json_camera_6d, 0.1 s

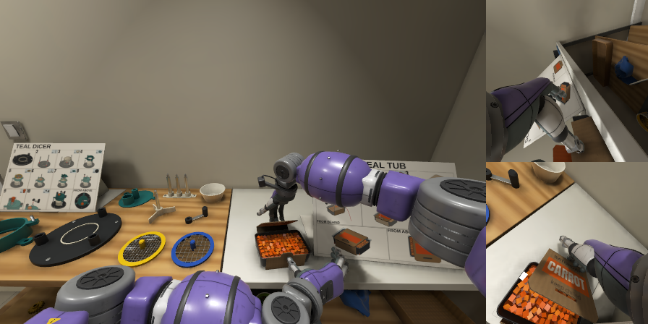R 114 218 533, 4 100 -8, -8 8 99, 0, tips 65 96 80, 21 104 125, 5 85 110, -13 78 106. L 179 259 424, 8 0 100, -100 5 8, 96, tips 16 7 123, 21 -106 124, 4 -106 125, -13 -107 122. Base. Camera 1318, 0 -94 -34
{"right": {"position": [0.114, 0.218, 0.533], "rotation": [-0.996, 0.033, -0.078, -0.075, 0.083, 0.994], "gripper": 0.000, "thumb": [0.065, 0.096, 0.080], "index": [0.021, 0.104, 0.125], "middle": [0.005, 0.085, 0.110], "ring": [-0.013, 0.078, 0.106]}, "left": {"position": [0.179, 0.259, 0.424], "rotation": [0.048, 0.999, -0.006, -0.996, 0.048, 0.075], "gripper": 0.096, "thumb": [0.016, 0.007, 0.123], "index": [0.021, -0.106, 0.124], "middle": [0.004, -0.106, 0.125], "ring": [-0.013, -0.107, 0.122]}, "base": [0.000, 0.000, 0.000]}

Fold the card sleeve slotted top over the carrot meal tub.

{"right": {"position": [0.116, 0.216, 0.522], "rotation": [-0.997, 0.024, -0.072, -0.071, 0.048, 0.996], "gripper": 0.000, "thumb": [0.065, 0.096, 0.080], "index": [0.021, 0.106, 0.124], "middle": [0.006, 0.085, 0.111], "ring": [-0.013, 0.079, 0.106]}, "left": {"position": [0.179, 0.259, 0.424], "rotation": [0.047, 0.999, -0.006, -0.996, 0.047, 0.077], "gripper": 0.096, "thumb": [0.015, 0.007, 0.123], "index": [0.021, -0.106, 0.124], "middle": [0.004, -0.106, 0.125], "ring": [-0.013, -0.107, 0.122]}, "base": [0.000, 0.000, 0.000]}
